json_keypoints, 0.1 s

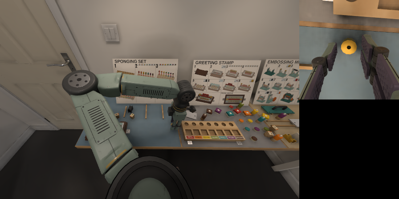R 537 -138 32, 0 0 -100, -100 -6 0, 38. Base. Head 0 46. Camera 237 0 540, 70 0 -72, 0 -100 0
{"arm": {"points": [537.3, -138.5, 152.1, 566.0, -136.5, 32.1, 507.8, -139.8, 32.2]}, "base": [0.0, 0.0, 0.000], "head": [-0.001, 0.799]}

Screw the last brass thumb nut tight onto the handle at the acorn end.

{"arm": {"points": [537.1, -138.4, 146.6, 566.0, -136.6, 26.5, 507.8, -139.9, 26.6]}, "base": [0.0, -0.1, 0.000]}
